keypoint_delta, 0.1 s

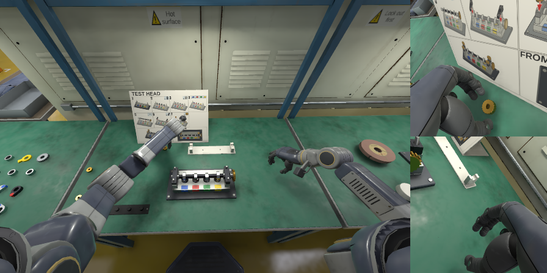R 322 598 342, 0 100 0, -52 0 85, 40, tips 15 20 124, 24 74 125, 7 74 125, -10 40 66, -21 39 60. L -224 665 515, 0 100 0, 88 0 -48, 40, tips 15 -19 125, 24 -74 125, 6 -74 125, -10 -40 66, -21 -39 60. Base. Camera 711, 0 75 66, 100 0 0

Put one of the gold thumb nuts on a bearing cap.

R500500501502500495498501503t500500500i500500500m500500500r500500500l500500500 L499503501503500497496500502t500500500i500500500m500500500r500500500l501500500 B500500500
